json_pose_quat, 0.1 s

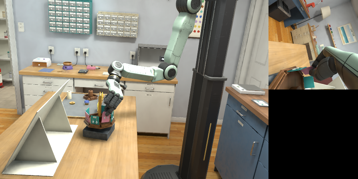R 558 311 145, 49 35 -80, -33 92 20, 0, tips 20 49 148, 22 65 150, 8 54 76, -14 51 68. Base. Camera 639 1329 601, -19 -93 -31, -98 18 6
{"arm": {"position": [0.558, 0.311, 0.145], "rotation": [0.280, -0.132, 0.940, 0.145], "gripper": 0.000, "thumb": [0.020, 0.049, 0.148], "index": [0.022, 0.065, 0.150], "middle": [0.008, 0.054, 0.076], "ring": [-0.014, 0.051, 0.068]}, "base": [0.000, 0.000, 0.000]}

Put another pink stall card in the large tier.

{"arm": {"position": [0.558, 0.310, 0.141], "rotation": [0.282, -0.131, 0.938, 0.150], "thumb": [0.021, 0.058, 0.145], "index": [0.024, 0.056, 0.147], "middle": [0.008, 0.053, 0.077]}}
